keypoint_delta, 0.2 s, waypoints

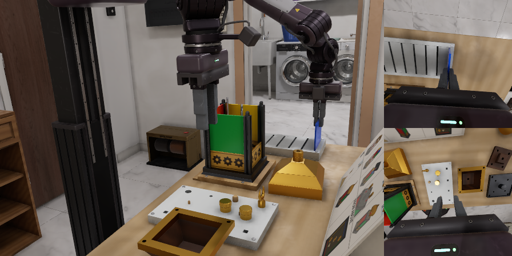R 17 169 595, 0 100 0, -47 0 -88, 28. L 358 304 974, 0 100 1, 88 0 -47, 3. Base. Camera 376, -2 29 96, 100 6 0

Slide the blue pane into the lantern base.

R500500500500500500500500500 L500499501496501502504501497
